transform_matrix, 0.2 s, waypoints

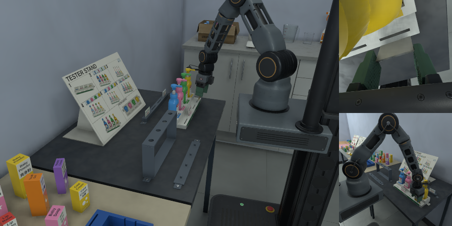R 362 -256 71, 10 -2 -99, -25 -97 0, 52. Base. Camera 229 1121 609, 19 -88 -44, -97 -22 2
matrix: 0.962 -0.252 0.103 0.362 -0.251 -0.968 -0.023 -0.256 0.106 -0.004 -0.994 0.071; gripper: 0.052
base: 0.000 0.000 0.000

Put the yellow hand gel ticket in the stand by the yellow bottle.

matrix: 0.962 -0.252 0.104 0.369 -0.251 -0.968 -0.023 -0.257 0.106 -0.004 -0.994 0.064; gripper: 0.044
